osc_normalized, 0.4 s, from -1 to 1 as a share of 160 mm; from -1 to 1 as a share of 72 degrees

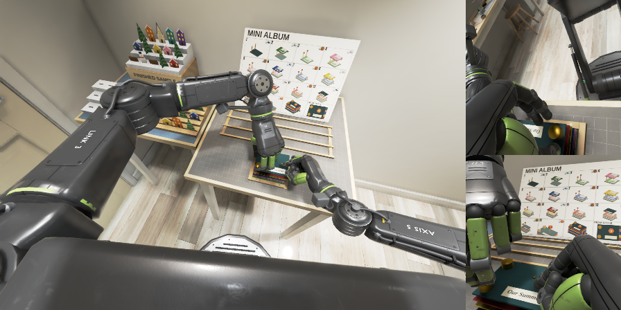R 378 -135 63, 38 65 -66, 91 -17 37, 0, tips 21 44 80, 17 50 125, 6 44 74, -10 40 66, -22 39 60. L 380 -55 90, 0 0 -100, 90 43 0, 31, tips 15 -24 124, 23 -69 125, 6 -70 125, -10 -40 66, -22 -39 59. Base. Head 5 57. Camera 92 4 548, 55 5 -84, 9 -100 0

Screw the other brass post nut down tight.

[0.000, 0.000, 0.000, 0.000, 0.000, 0.000, 1.00, 0.000, 0.000, 0.000, 0.001, 0.006, 0.002, 0.000, 0.000, 0.000, 0.000, 0.000, 0.000, 0.000, 0.000, 0.000, 0.007, 0.005, 0.012, -0.001, 0.000, 0.230, 0.36, 0.000, 0.000, 0.000, 0.000, 0.000, 0.000, 0.000, 0.000, 0.000, 0.000, 0.000, 0.000, 0.000, 0.000, 0.000, 0.000, 0.000, 0.000, 0.000, 0.000]
